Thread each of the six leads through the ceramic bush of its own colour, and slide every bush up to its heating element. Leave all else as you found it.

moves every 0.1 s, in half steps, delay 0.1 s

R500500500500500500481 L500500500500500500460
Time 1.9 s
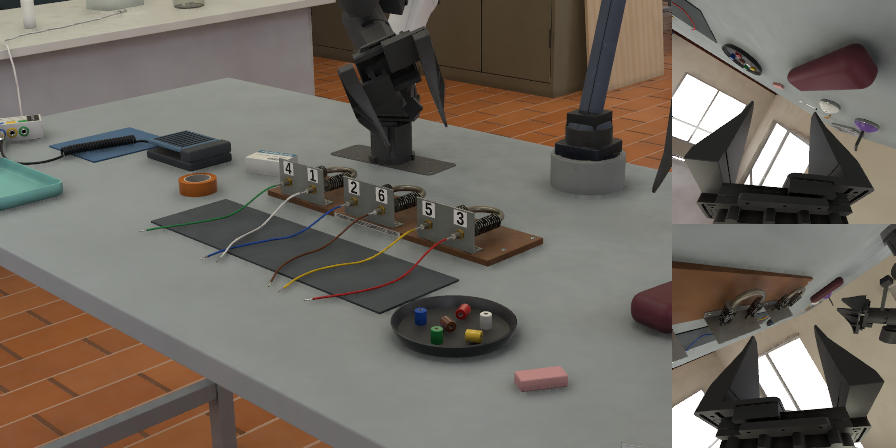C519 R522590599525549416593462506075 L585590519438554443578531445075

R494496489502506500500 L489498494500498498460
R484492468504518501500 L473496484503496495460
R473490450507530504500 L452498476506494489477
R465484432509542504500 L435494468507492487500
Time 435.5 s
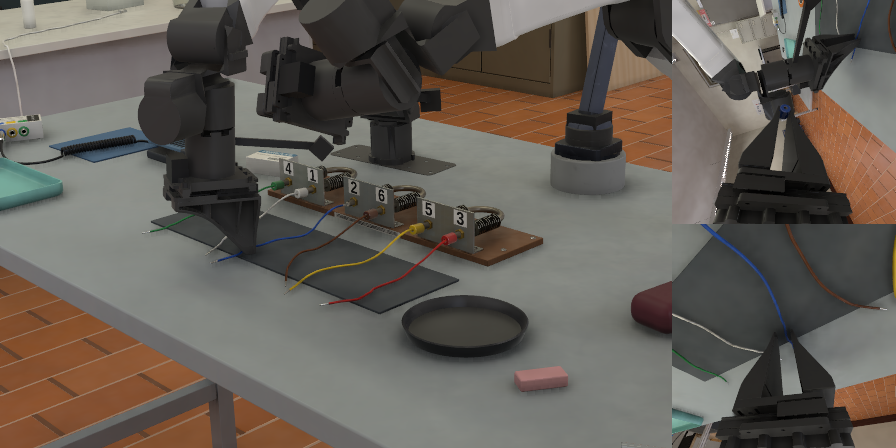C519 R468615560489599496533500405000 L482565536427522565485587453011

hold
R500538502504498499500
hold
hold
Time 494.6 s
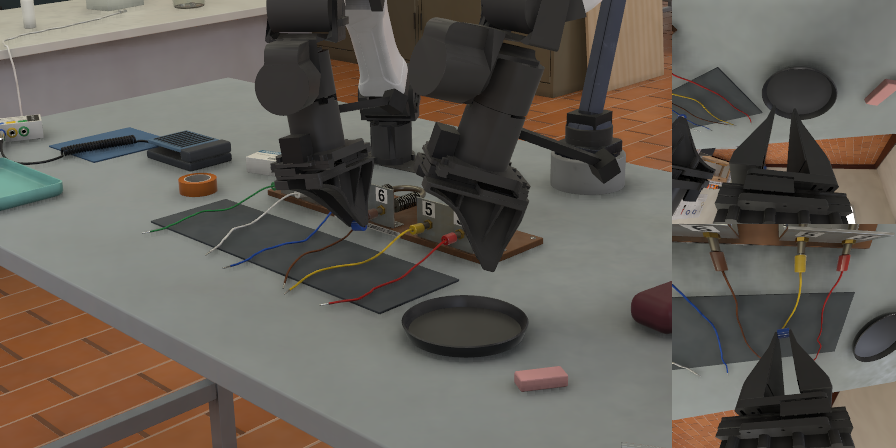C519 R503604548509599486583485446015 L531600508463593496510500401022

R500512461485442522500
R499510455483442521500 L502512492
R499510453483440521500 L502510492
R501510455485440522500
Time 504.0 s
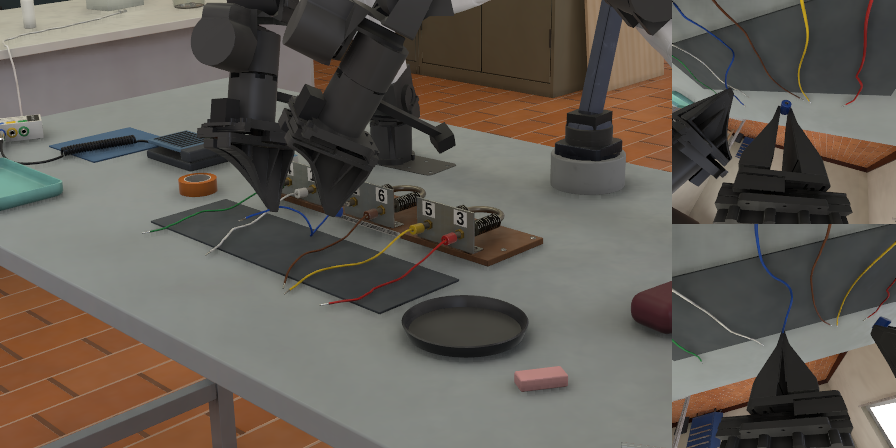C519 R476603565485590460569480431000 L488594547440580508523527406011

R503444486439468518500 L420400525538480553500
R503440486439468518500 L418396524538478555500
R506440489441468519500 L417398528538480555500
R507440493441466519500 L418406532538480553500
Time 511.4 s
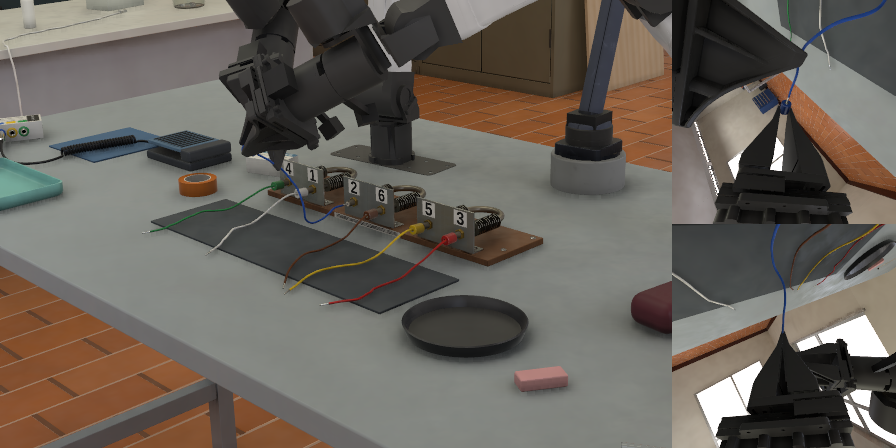C519 R477591570486555417587467464000 L468579563412541522516572432011

hold
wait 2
R487484493493506503500 L501484504
R484476489491508502500 L502482509501506504500
R484476487489510502500
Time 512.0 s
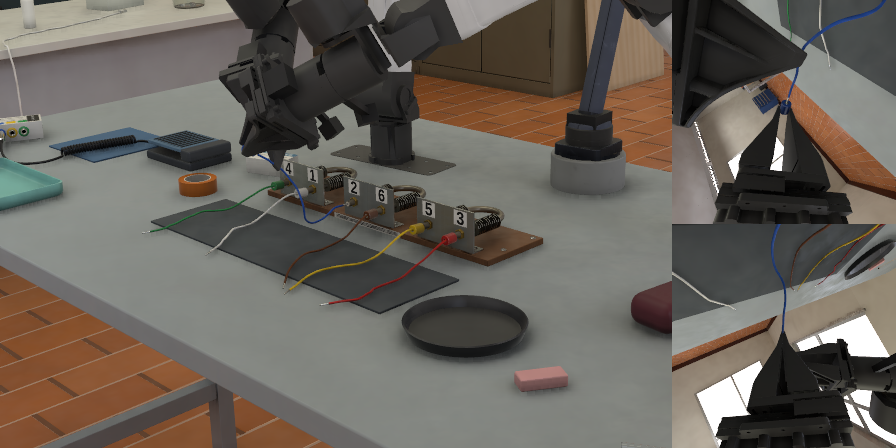C519 R477591570486555417587467464000 L468579563412541522516572432011

hold
R484476487
hold
R487480491
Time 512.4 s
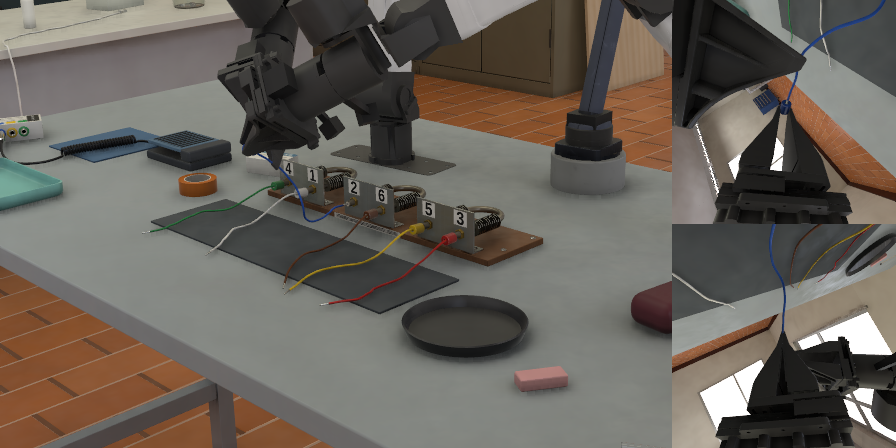C519 R476590569485553417586466463000 L468579563412541523515572432011

hold
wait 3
R486478489491506502500 L503484507497508505500
R485474485487510502500 L504484511494512507500
R482470480485512501500 L507484514492516509500
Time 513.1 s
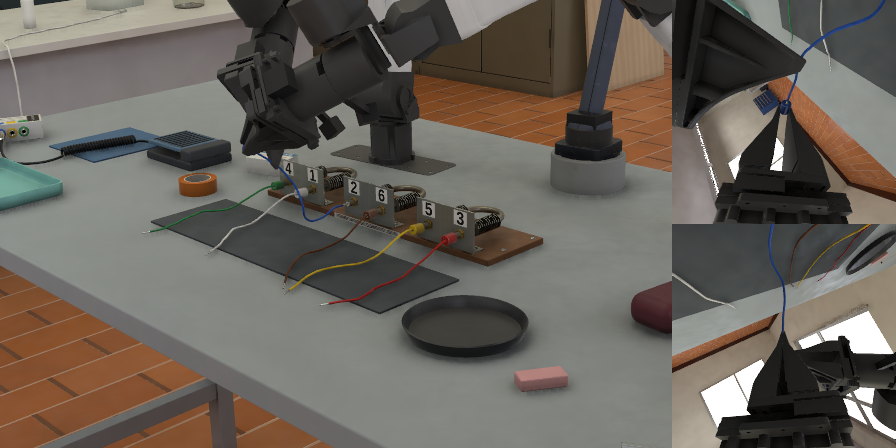C519 R476590569485553417586466462000 L468579564412541524515572432011

R482468480484512501500 L507484516492518509500
R481470482485512501500 L507484514492516509500
hold
hold
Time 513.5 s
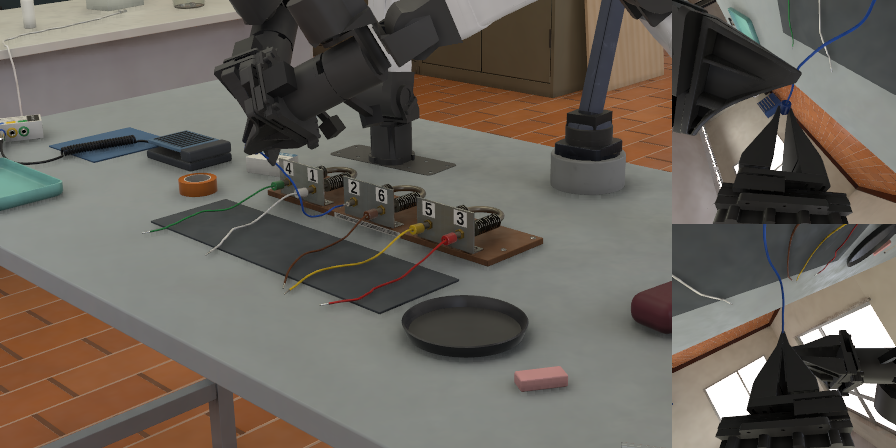C519 R475588568483550415584463461000 L468579565413540527510570430011

hold
hold
hold
hold
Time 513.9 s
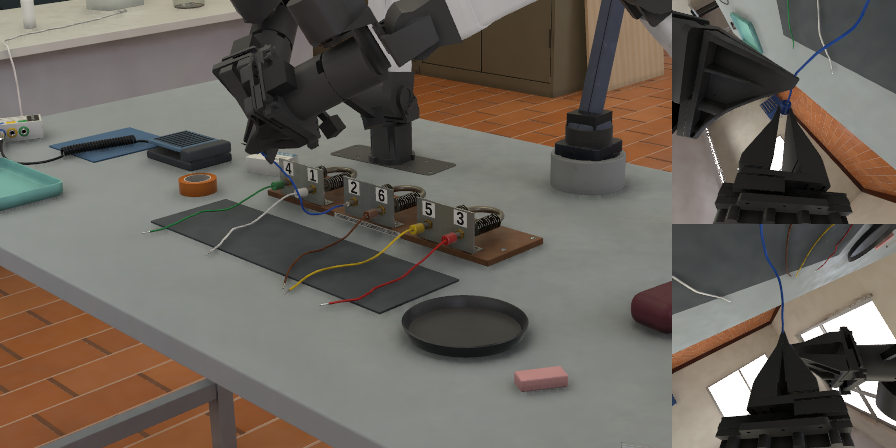C519 R475587567482549415584463460000 L469579565413540528509570429011

hold
R495486497492502509500 L505474503493502513500
R498488500491502513500 L509466504485498522500
R502486502488500518500 L515462505479498533500
R503486505488502520500 L515452505474496540500
R502480502485502524500 L512436511470498547500
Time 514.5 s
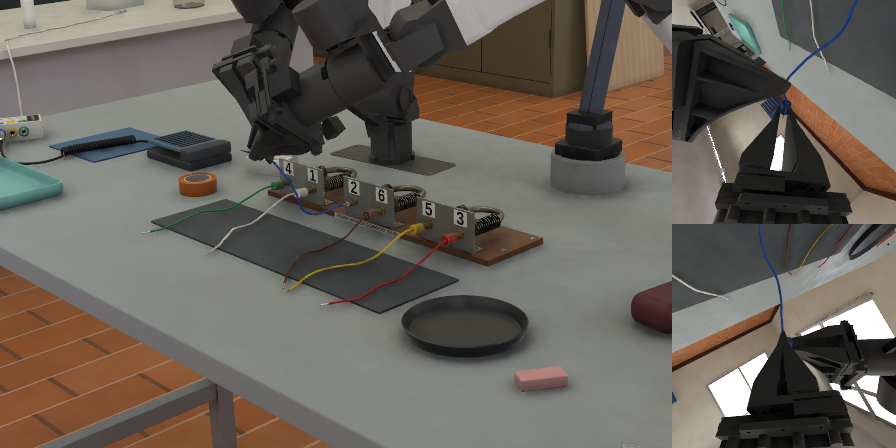C519 R476588568481548415585464461000 L471582565412539526508567426011

R495472495480502527500 L507430514467498551500
R493470493480502527500 L505430513470500549500
R493474493481502523500 L504436509472498545500
L501440504
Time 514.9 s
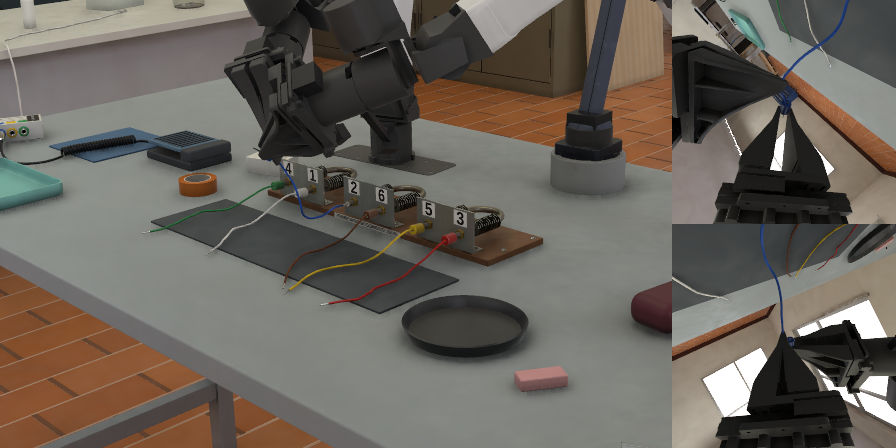C519 R477588568479544413587468463000 L473580567407528522498559419011

hold
hold
hold
L504454503495500515500
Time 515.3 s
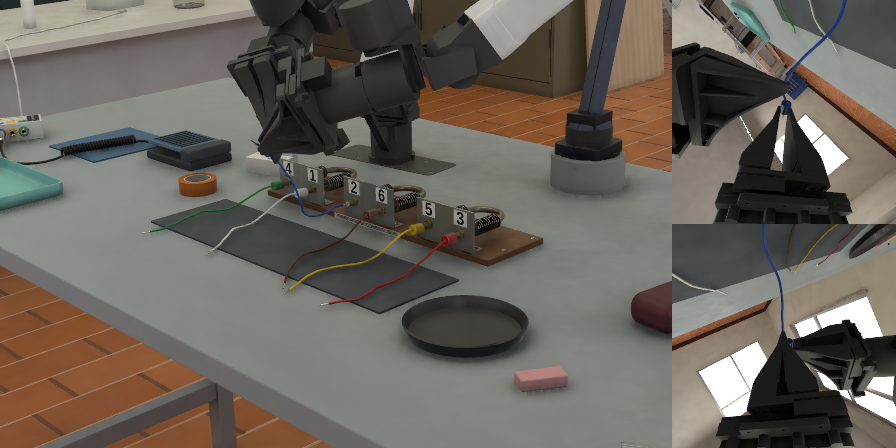C519 R477587568477540411588470463000 L472578567404521520494554416011

R496486499494502509500
R498488502
hold
hold
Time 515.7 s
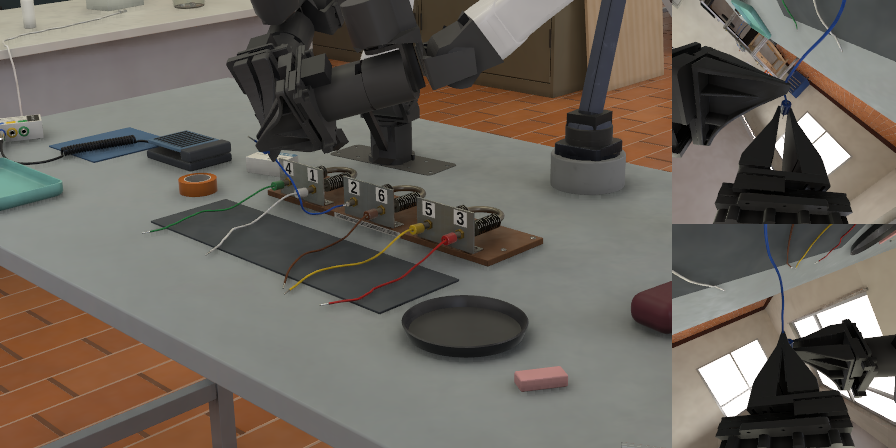C519 R477586567476539411588470463000 L472577566404520520494554416011

hold
hold
hold
R501482494491498502500 L504468511500504508500
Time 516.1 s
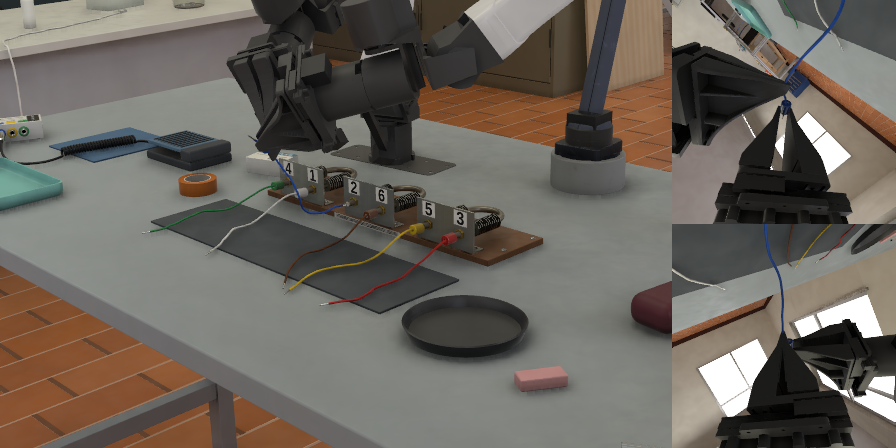C519 R476586567476539411588470463000 L472577566404520520493554416011

R504474489490496500500 L503472517505508505500
R507472487488496498500 L504472521507510506500
R507470485 L505470524507512506500
R507470485488496498500 L506470522507510506500
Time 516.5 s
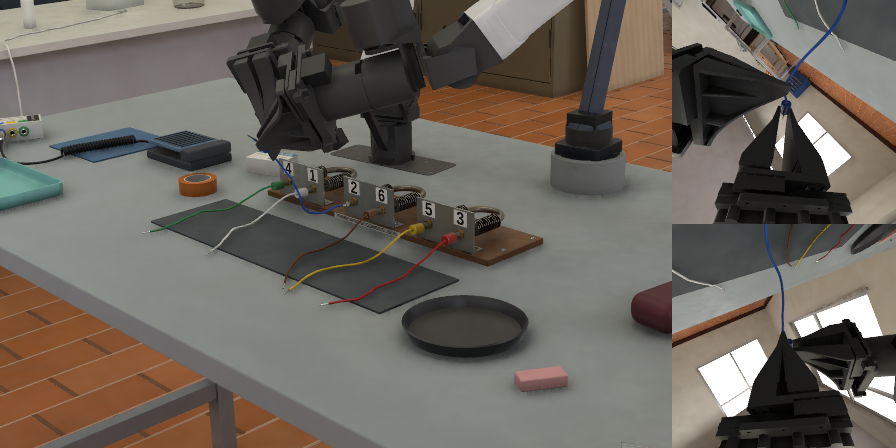C519 R477586567477539411588469464000 L473577567405520522492555417011

L504470519505508505513
R505470487488498500500
hold
hold
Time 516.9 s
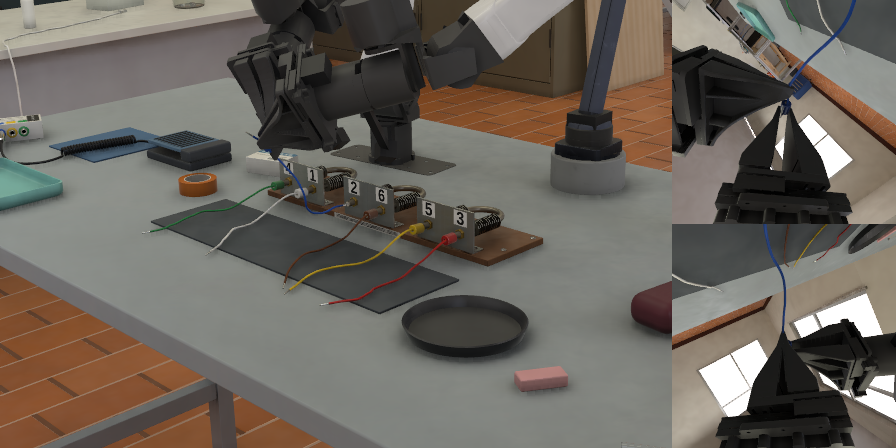C519 R477586567477539411588468464000 L473577568405520523491555417011

hold
hold
hold
hold
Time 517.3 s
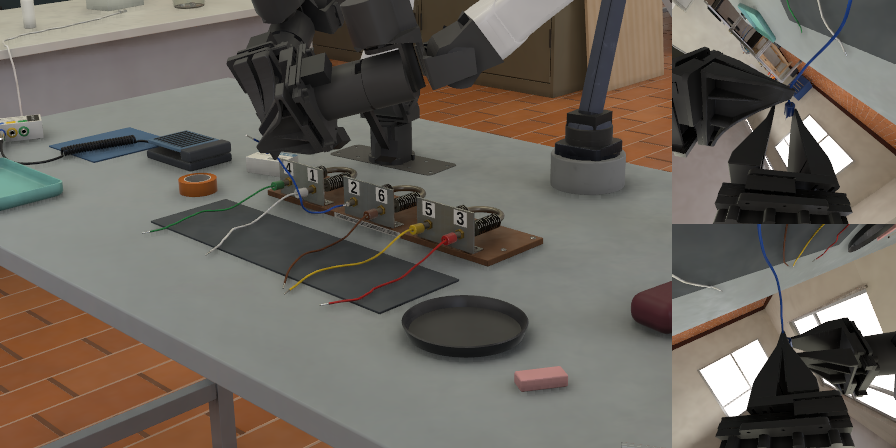C519 R477585567477538411587468464000 L473577568405520524491555417024

hold
hold
hold
hold
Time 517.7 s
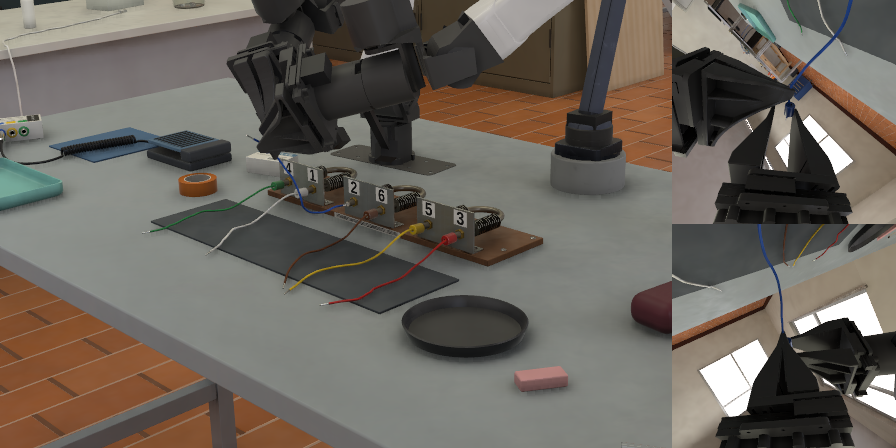C519 R477585567477538410587468464000 L473577568405520524491555417024

hold
hold
hold
hold
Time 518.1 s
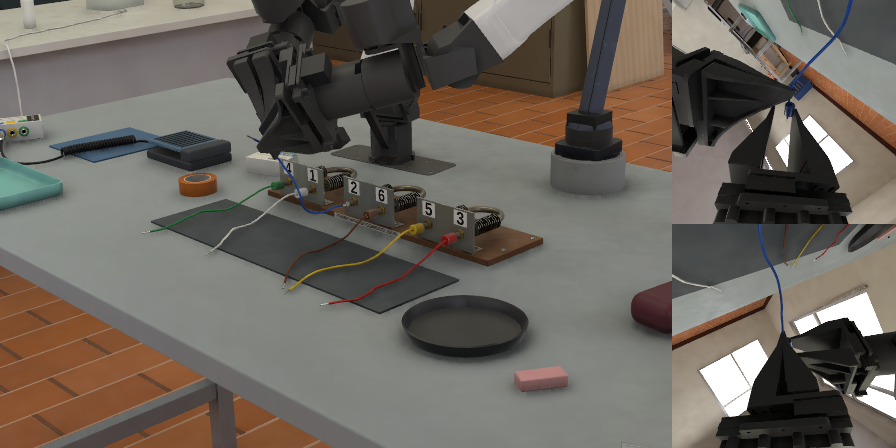C519 R477585567477538410587468464000 L473577568405520524491555417024

R502478490494498501500 L490464490493494513500
R502482492 L480458469484486519500
R501484494496498501500 L477458465482482521500
L478456467482484521500
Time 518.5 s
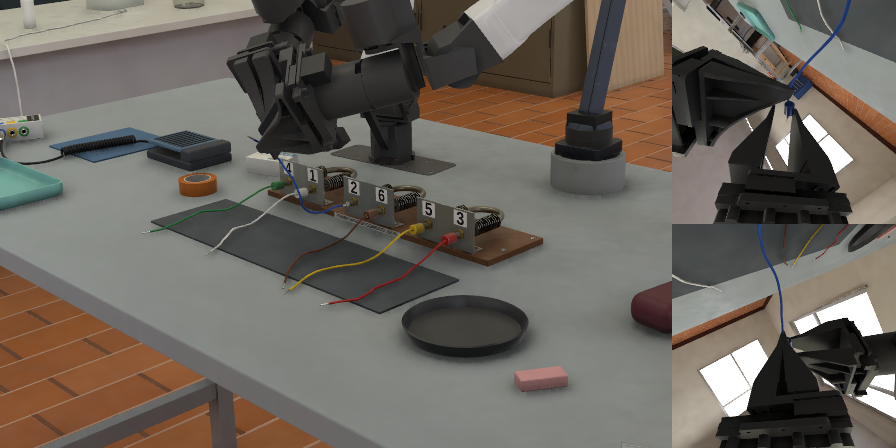C519 R477585567477538411587468464000 L472577566404519521492553415024

hold
L487464485491492514508
hold
hold
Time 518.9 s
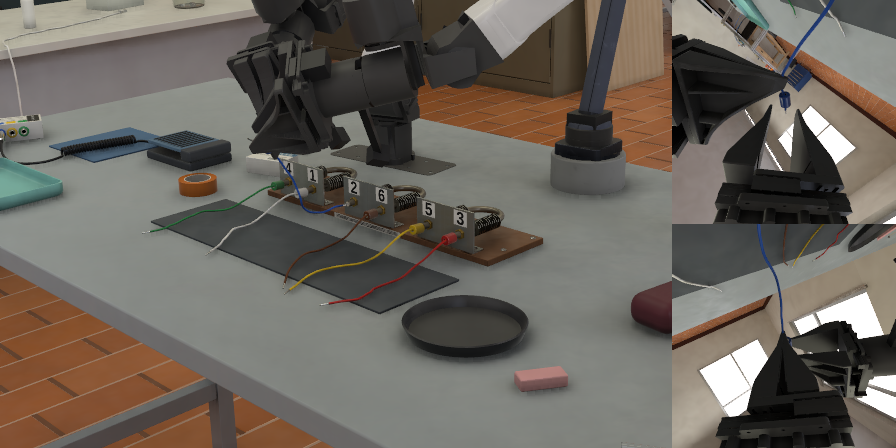C519 R477585567477538411587468464000 L471576564403517516494549413032

hold
hold
hold
hold
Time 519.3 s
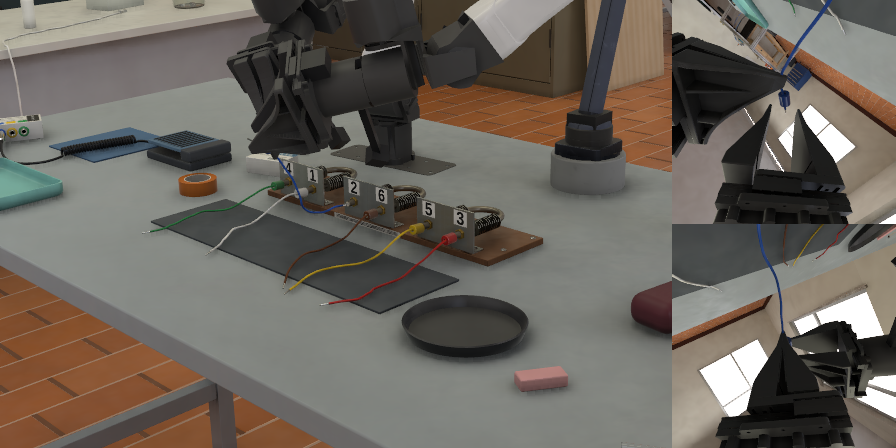C519 R477585567477538411587468464000 L471575564403517516494549413032

hold
hold
R504486493 L496476499488504510500
R506486493496496499500 L498482502482508511500
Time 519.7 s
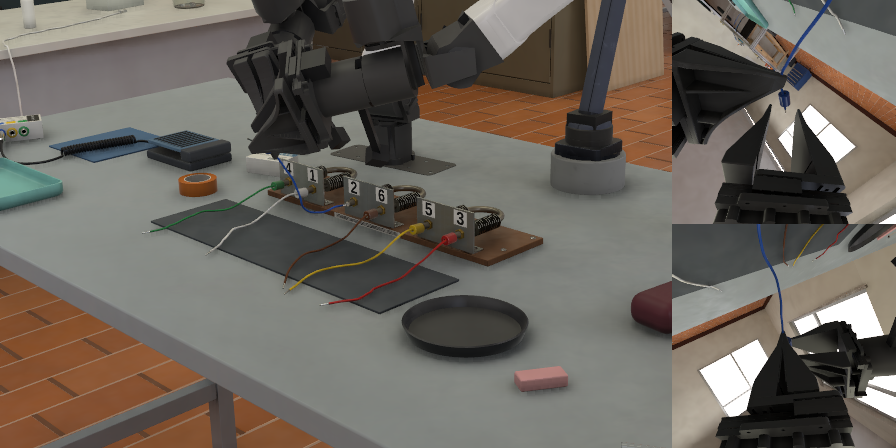C519 R477585567477538411587468464000 L471575564403517516494549413032

R507486493496494499500 L498484502475510511500
L498484502471512511500
R507488493
hold
